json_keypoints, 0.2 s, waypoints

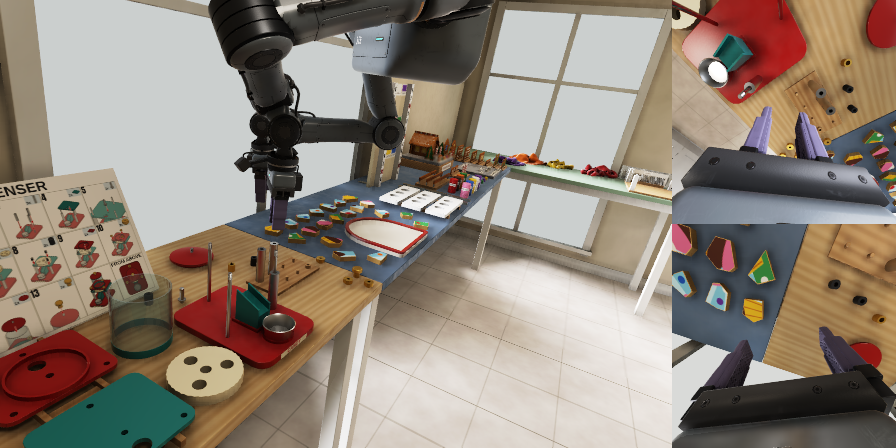R 254 -308 166, -7 -6 -100, 26 96 -7, 94. L 261 32 203, 1 0 -100, 0 -100 0, 35. Base. Camera 409 930 550, -29 -89 -35, -96 26 12
{"right": {"points": [262.4, -300.9, 285.4, 239.0, -362.5, 170.0, 268.7, -252.8, 161.7]}, "left": {"points": [260.3, 32.6, 323.2, 260.9, 4.8, 203.3, 260.9, 59.6, 203.1]}, "base": [0.0, 0.0, 0.000]}

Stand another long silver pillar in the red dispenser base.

{"right": {"points": [262.1, -301.1, 285.4, 238.6, -362.6, 170.0, 268.4, -252.9, 161.8]}, "left": {"points": [255.1, -20.2, 313.0, 255.2, -48.6, 192.9, 255.3, 9.2, 193.2]}}
